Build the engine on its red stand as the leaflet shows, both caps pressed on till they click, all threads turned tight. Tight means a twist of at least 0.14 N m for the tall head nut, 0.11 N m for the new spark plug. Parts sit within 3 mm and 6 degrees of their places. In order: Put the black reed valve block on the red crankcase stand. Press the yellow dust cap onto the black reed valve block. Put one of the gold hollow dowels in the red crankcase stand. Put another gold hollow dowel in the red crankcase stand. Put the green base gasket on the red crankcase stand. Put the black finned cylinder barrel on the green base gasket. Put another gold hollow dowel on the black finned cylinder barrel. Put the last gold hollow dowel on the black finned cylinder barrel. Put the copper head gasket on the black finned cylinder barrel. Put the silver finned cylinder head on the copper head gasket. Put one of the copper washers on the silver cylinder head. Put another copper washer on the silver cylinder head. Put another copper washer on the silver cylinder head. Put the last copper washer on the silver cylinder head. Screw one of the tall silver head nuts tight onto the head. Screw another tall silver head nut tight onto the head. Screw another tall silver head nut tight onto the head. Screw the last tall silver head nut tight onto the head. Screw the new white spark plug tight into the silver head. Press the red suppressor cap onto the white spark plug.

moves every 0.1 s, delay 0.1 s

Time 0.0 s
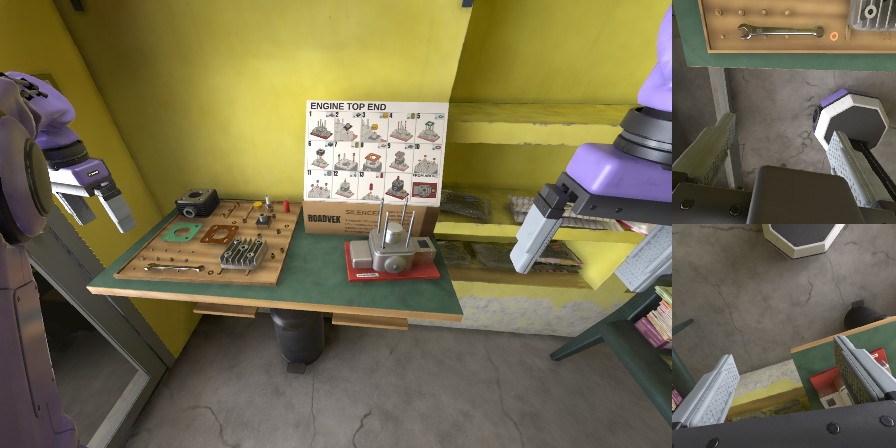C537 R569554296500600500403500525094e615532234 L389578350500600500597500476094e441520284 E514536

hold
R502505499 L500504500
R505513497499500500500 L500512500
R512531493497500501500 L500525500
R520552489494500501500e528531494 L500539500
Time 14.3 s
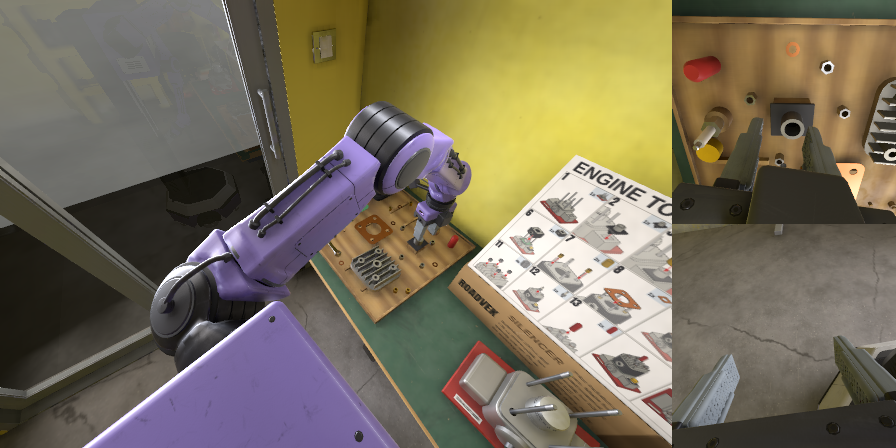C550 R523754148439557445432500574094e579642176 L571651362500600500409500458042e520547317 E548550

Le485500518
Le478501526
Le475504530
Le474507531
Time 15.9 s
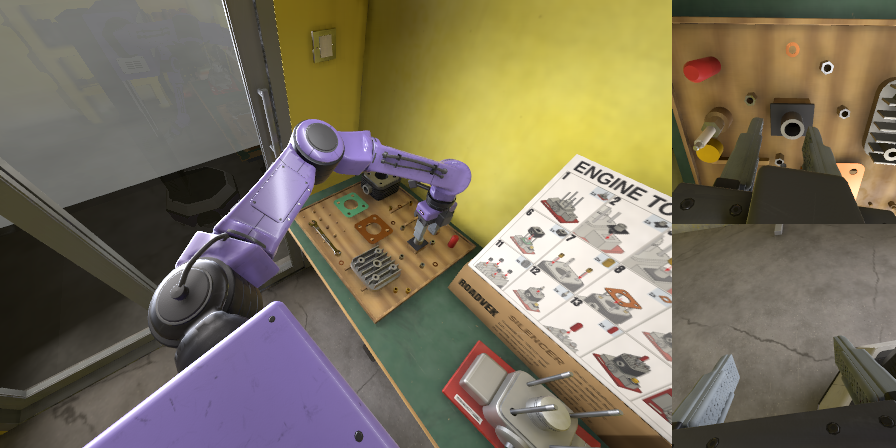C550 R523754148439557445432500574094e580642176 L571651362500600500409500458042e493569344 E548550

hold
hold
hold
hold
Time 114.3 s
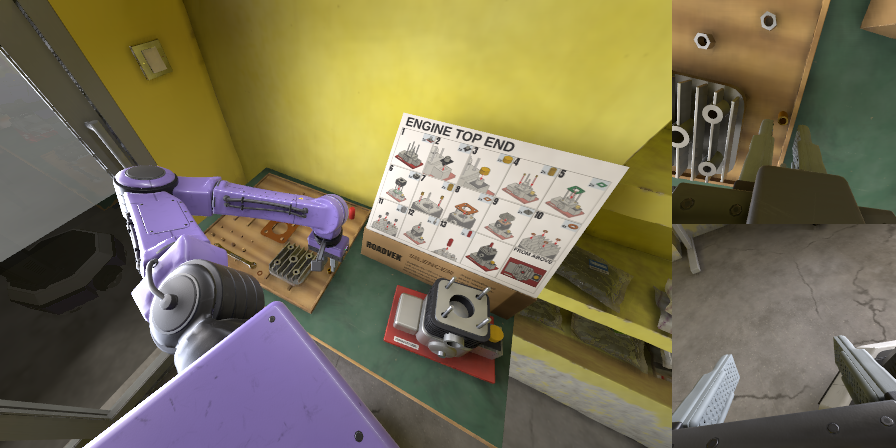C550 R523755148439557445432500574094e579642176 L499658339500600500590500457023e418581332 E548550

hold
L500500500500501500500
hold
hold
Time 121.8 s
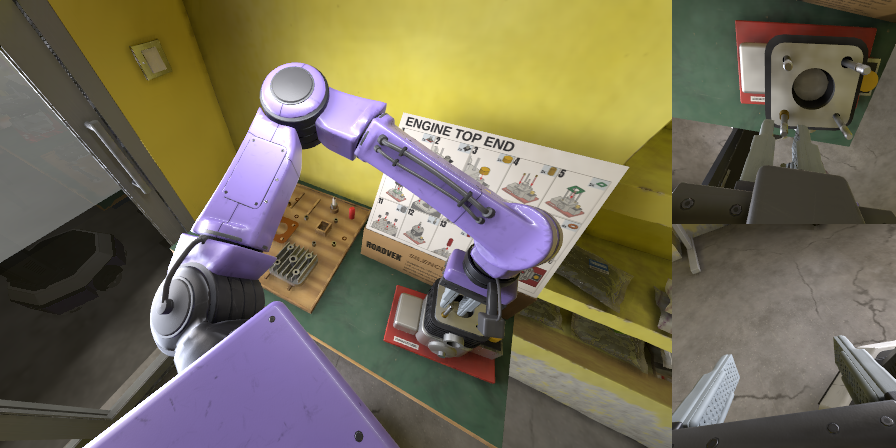C550 R523754148439557445432500574094e579642176 L560616295500600501588500452021e490543338 E548550

L466490539e451506515
L457508550e441519520
L451519557500499500500e435528519
L447524561e429536516
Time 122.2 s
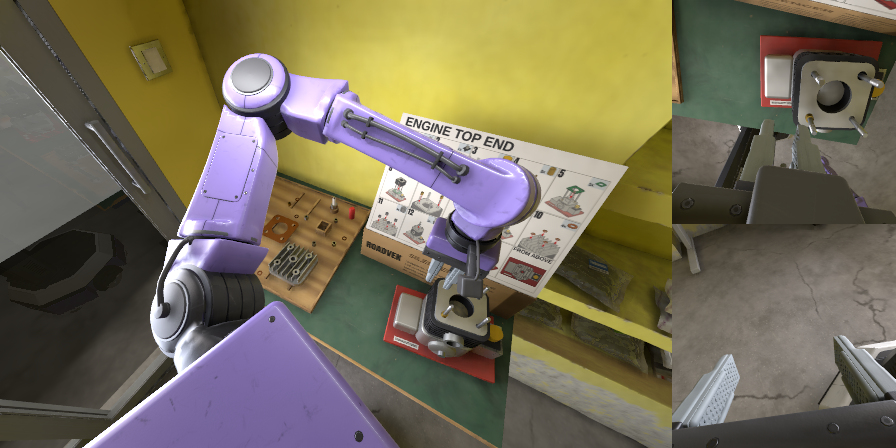C550 R523754149439557445432500574094e579642176 L551609305501600501588500452021e475543341 E548550

L445527561500499501500e428539510
L445527561500499501500e430540502
L445528561e433541495
L445528561e436542489
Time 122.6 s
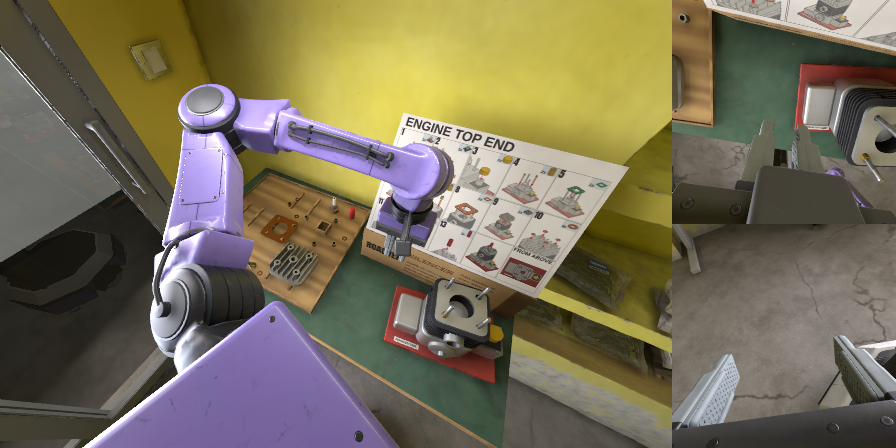C550 R523755148439557445432500574094e578642176 L534617324501600500588499453021e453555345 E548550

L445528562501499501500e441542484
L445528562
L445528562
L445528561500499501500
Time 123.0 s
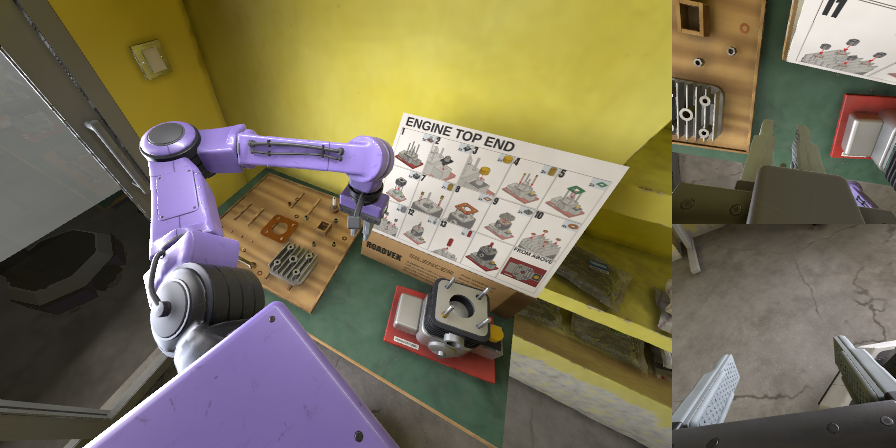C550 R523754148439557445432500574094e579642176 L517625344501600500588499453021e433568341 E548550

L445528562
L445528562500498501500
L445528562
L445528562
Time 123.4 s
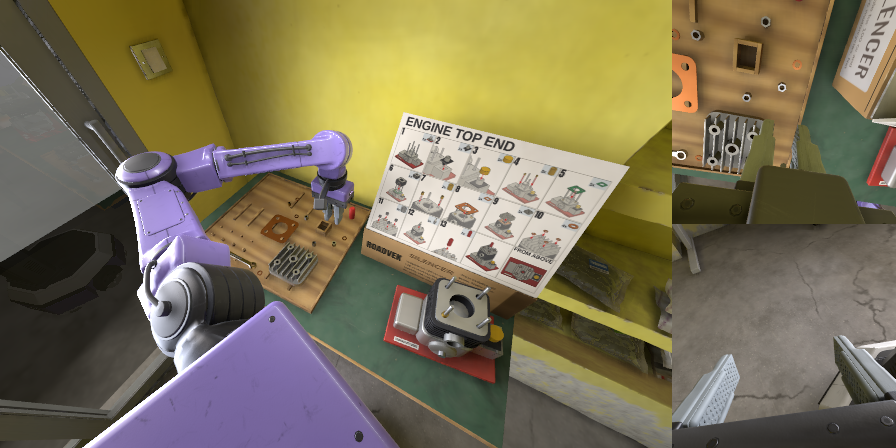C550 R523754148439557445432500574094e579642176 L500633364501600500589499454021e421578334 E548550

L444528562501499501500
L444527562
L444527561
L446527560501499501500
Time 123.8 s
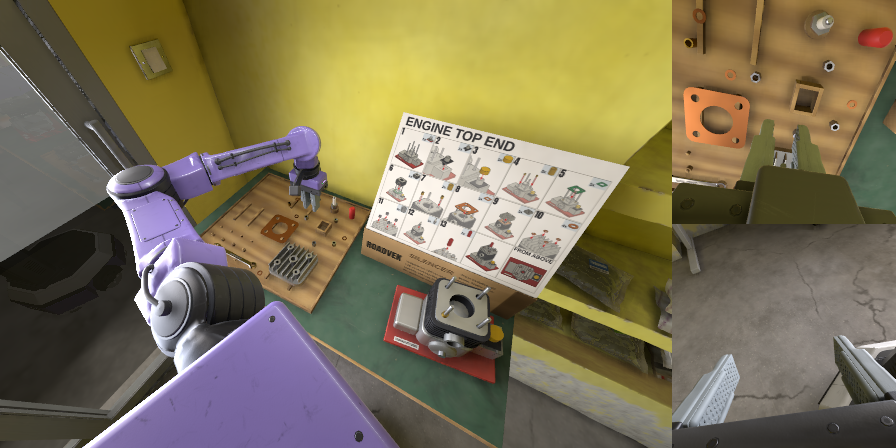C550 R523754148439557445432500574094e579642176 L483642384501600499589499455021e418581331 E548550

L448526558
L455522550
L464518540
L476521526
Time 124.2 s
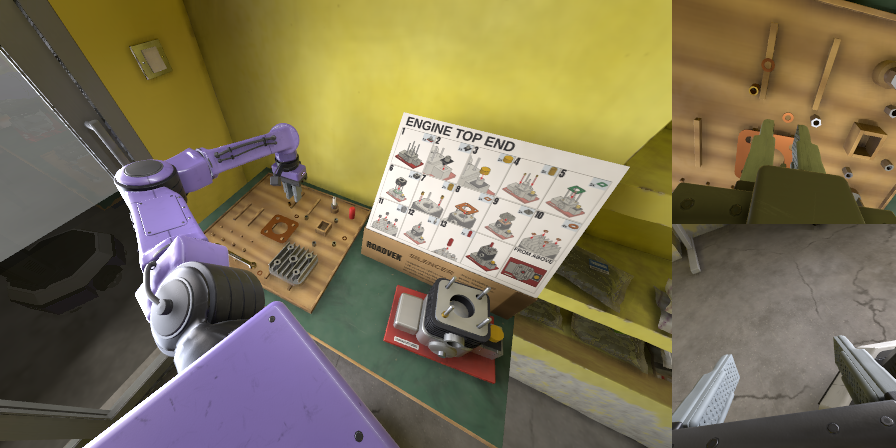C550 R523754148439557445432500574094e579642176 L467650402501600499590499456021e421579334 E548550

L486524515
L493520507
hold
hold
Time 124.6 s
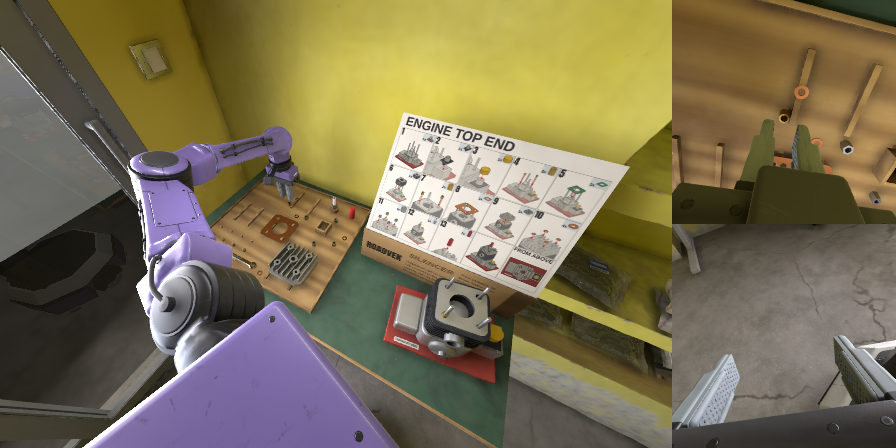C550 R523754148439557445432500574094e579642176 L461657408500600500590500456021e425577337 E548550

hold
hold
L501508500500499500500
L503515500
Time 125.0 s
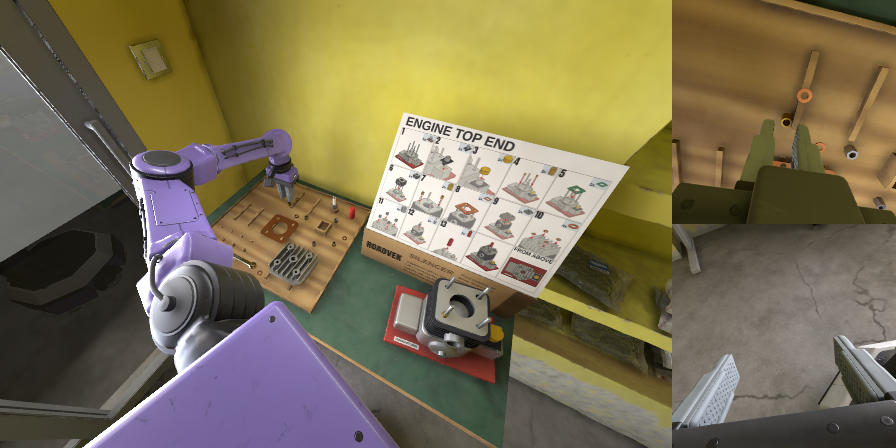C550 R523754148439557445432500574094e579642176 L461658409500600500590500456021e425577337 E548550

L502520500
L502519500
L500513500
hold
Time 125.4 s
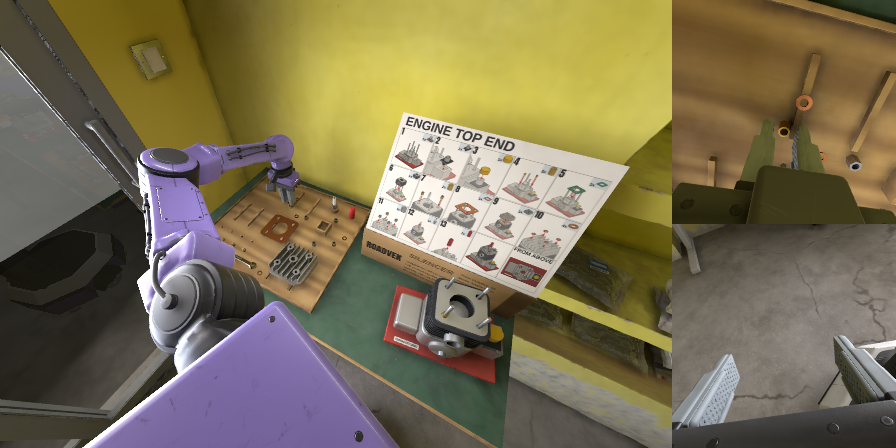C550 R523754148439557445432500574094e579642176 L461663409500600500590500457021e427577339 E548550

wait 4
L501500500
hold
hold
L501500500
hold
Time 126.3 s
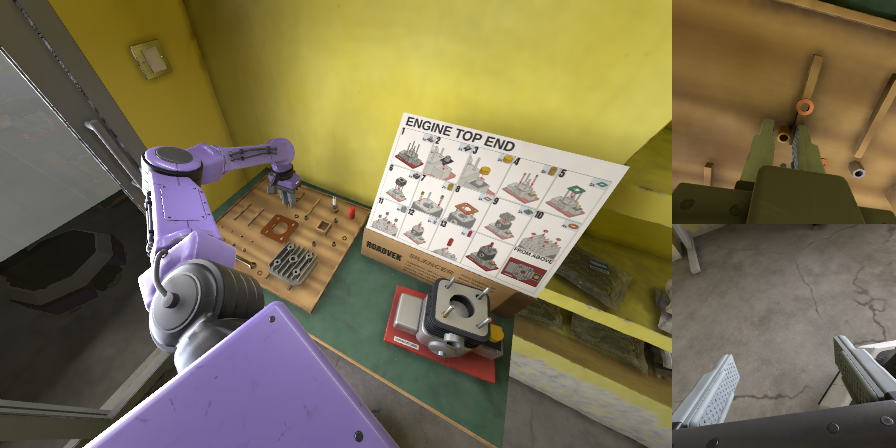C550 R523754148439557445432500574094e579642176 L462665409500600500590500457021e428577339 E548550

hold
L500500500500500500479
hold
hold
hold
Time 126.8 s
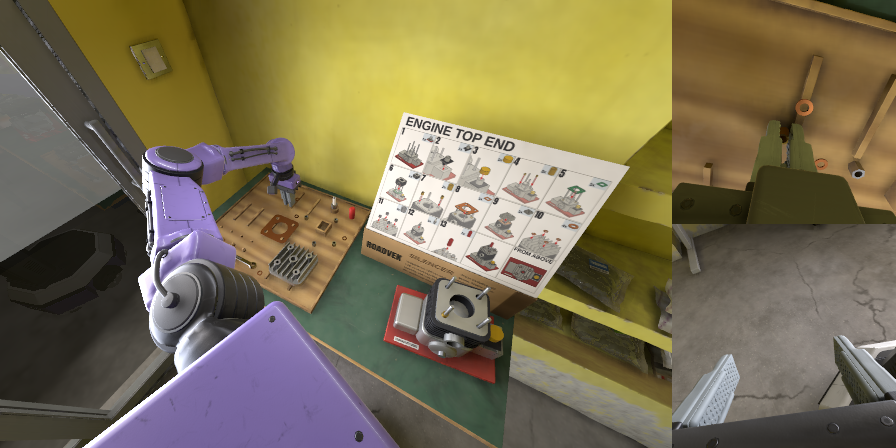C550 R523754148439557445432500574094e579642176 L462665409500600500590500457010e428577339 E548550

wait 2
L501487498
L503476495
L510472487
L518477475
L529480460
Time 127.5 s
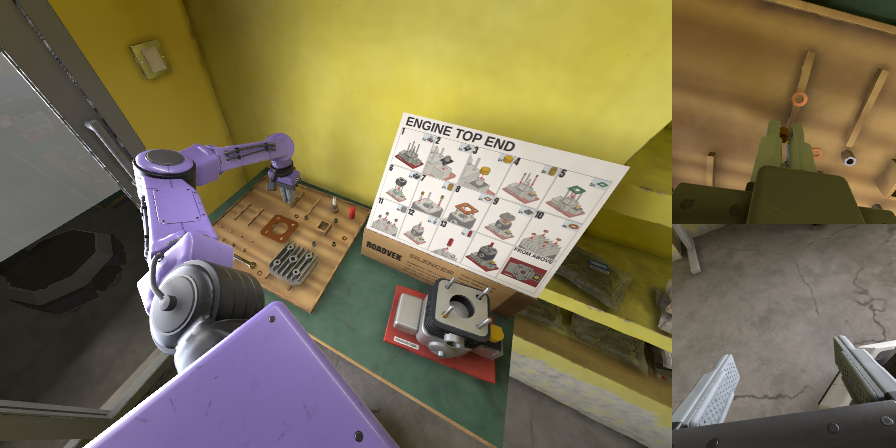C550 R523754148439557445432500574094e579642176 L463660407500600500590500457010e425577337 E548550

L538480448500501500500
L545478439e480510483
L548476433
L549475431
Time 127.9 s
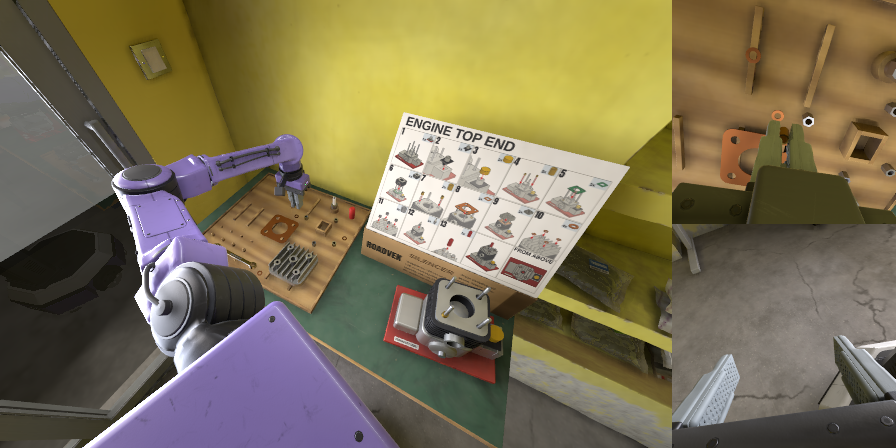C550 R523754148439557445432500574094e579642176 L473653393500600501590500456010e418582331 E548550

L550475431
L551476432499501500500
L553476434
L557475437
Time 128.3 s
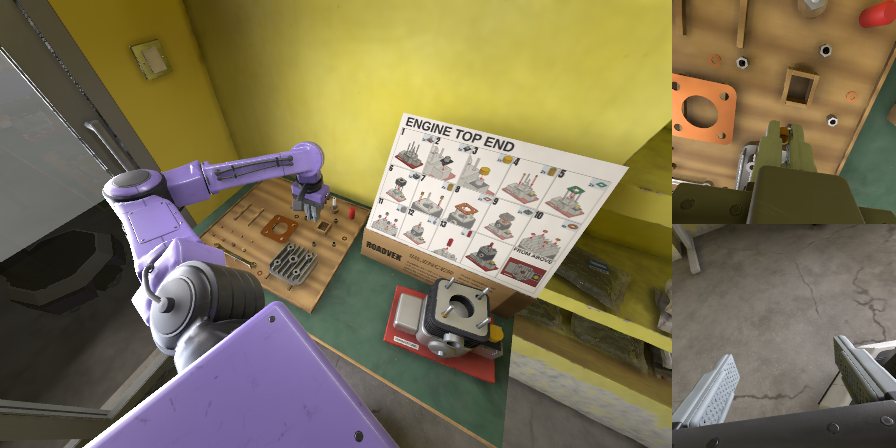C550 R523755148439557445432500574094e579642176 L489645372500600502590500456010e416582330 E548550

L561474442498501500500
L565473446
L568473450
L570473452499501500500
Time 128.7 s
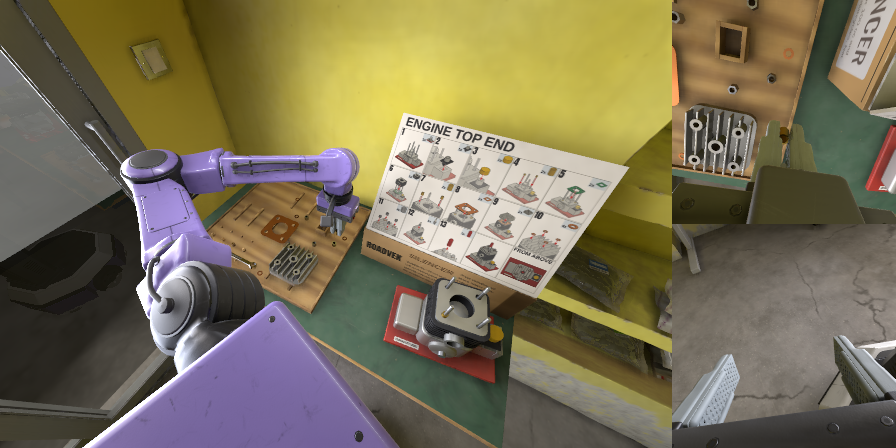C550 R523755148439557445432500574094e579642176 L508637353500600501589501455010e426575338 E548550

L571473453
L571472452e575460516
L572472452499501499500
L571472452
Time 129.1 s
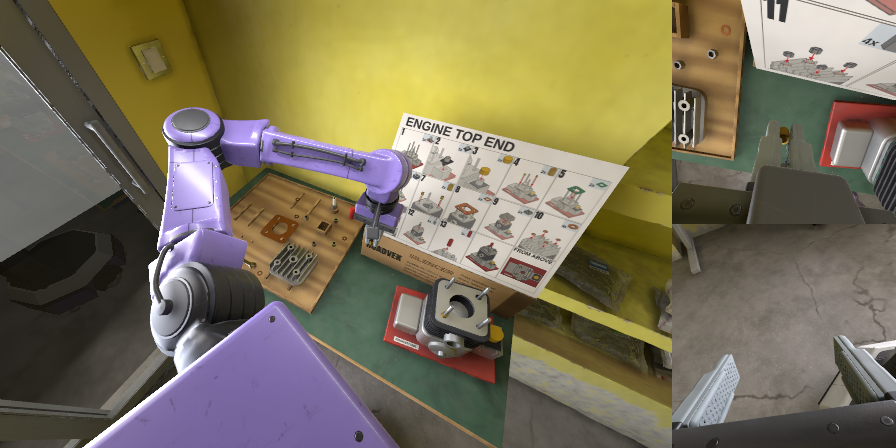C550 R523755148439557445432500574094e578642176 L530628339499600501589501454010e448561346 E548550

L572473452e579469493
L572472452499501499500e578473486
L572472452e576477479
L571472453e573480473
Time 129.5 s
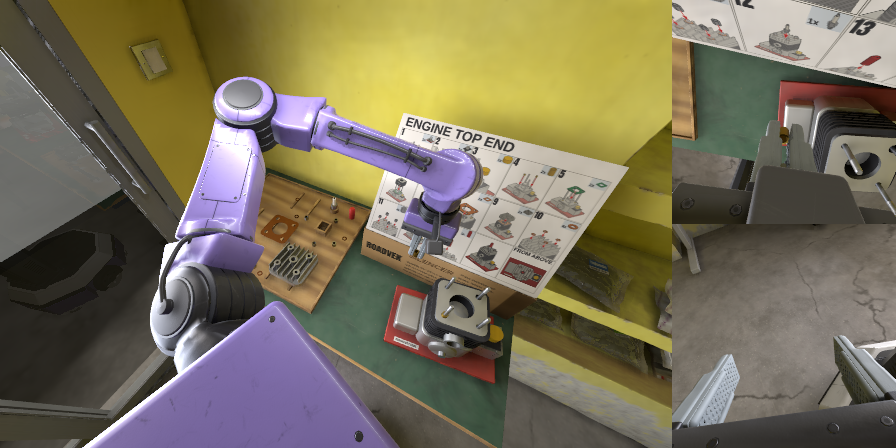C550 R523755148439557445432500574094e578642176 L552619324499600501589501454010e473550345 E548550

L568474454499501499500e568484469
L559477460e558489470
L547484467e546494473
L531498478e531501483
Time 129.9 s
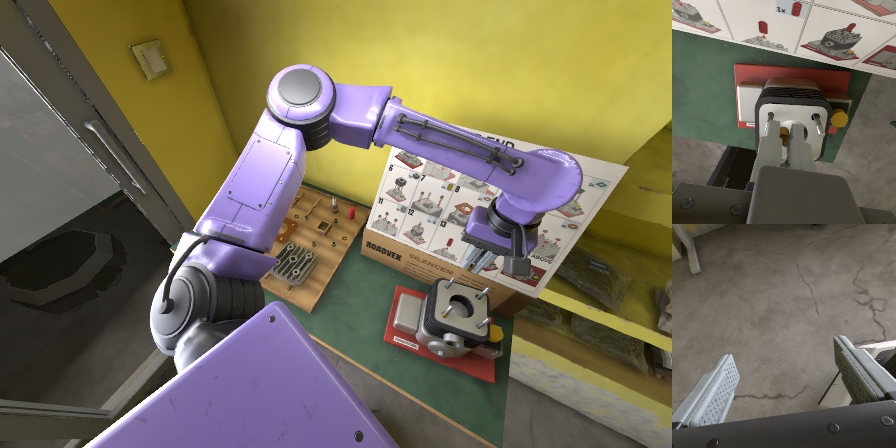C550 R523755148439557445432500574094e578642176 L574610310499600501588501453010e495544336 E548550

L518511487e519507492
L508514494
L503510498
hold
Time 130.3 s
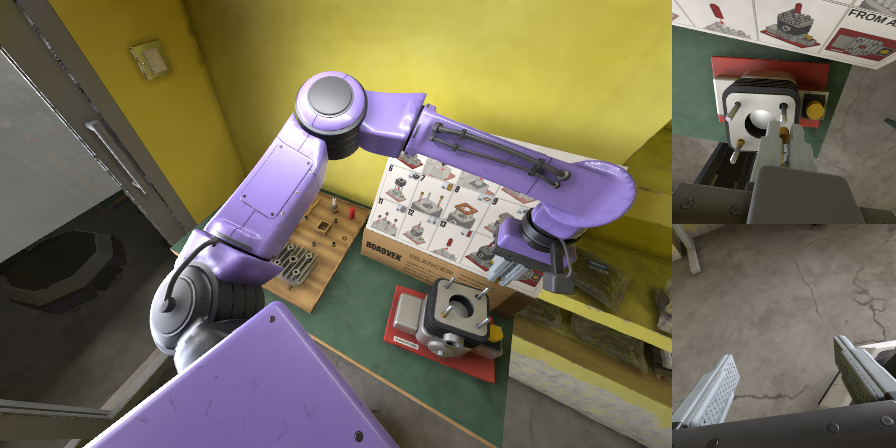C550 R523755148439557445432500574094e578642176 L582611305500600500588500453010e503545332 E548550

hold
hold
hold
L499508500500501500500
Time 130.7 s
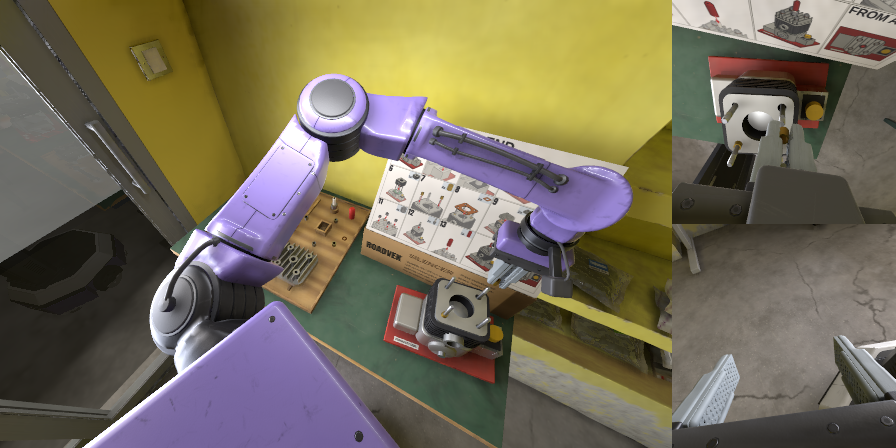C550 R523755148439557445432500574094e578642176 L582612304500600500588500453010e503546332 E548550

L498515499
L498519498
L499515499
L500509499
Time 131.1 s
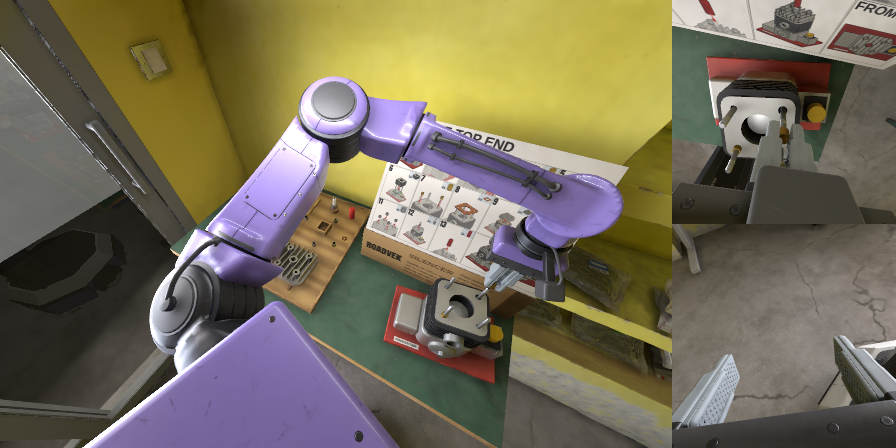C550 R523755148439557445432500574094e578642176 L582616304500600500588500452010e504547332 E548550

hold
hold
hold
hold
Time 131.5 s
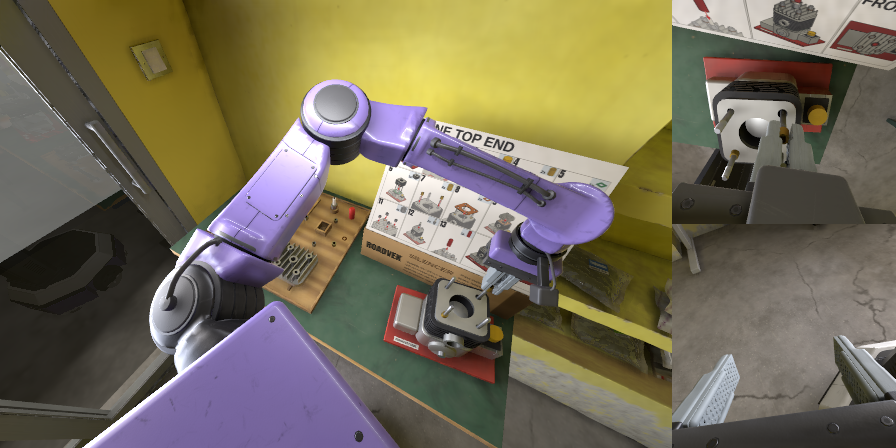C550 R523755148439557445432500574094e578642176 L582618304500600500588500452010e504548332 E548550

L500509500
L500518501e503510503
L500528501e504515504
L500531501e505516504
L499526501e504513503
